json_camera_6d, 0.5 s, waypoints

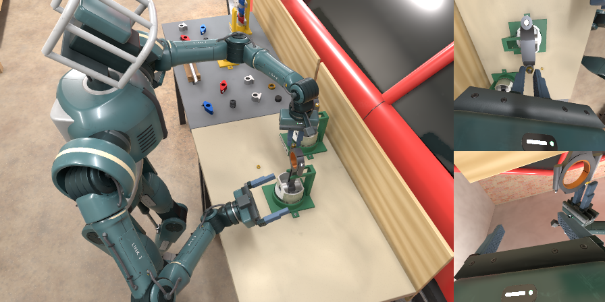R 147 124 1123, 90 -41 -13, -25 -75 61, 110. L 212 -29 1227, -1 66 75, -100 -5 3, 17. Base. Camera 1170, 0 -65 -76
{"right": {"position": [0.147, 0.124, 1.123], "rotation": [0.352, 0.520, 0.779, -0.249, -0.750, 0.613], "gripper": 0.110}, "left": {"position": [0.212, -0.029, 1.227], "rotation": [-0.053, 0.751, -0.658, -0.999, -0.046, 0.027], "gripper": 0.017}, "base": [0.000, 0.000, 0.000]}

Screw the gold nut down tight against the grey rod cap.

{"right": {"position": [0.147, 0.124, 1.123], "rotation": [0.353, 0.520, 0.778, -0.249, -0.749, 0.614], "gripper": 0.110}, "left": {"position": [0.209, -0.028, 1.226], "rotation": [0.767, 0.489, -0.414, -0.641, 0.572, -0.512], "gripper": 0.010}, "base": [0.000, 0.000, 0.000]}
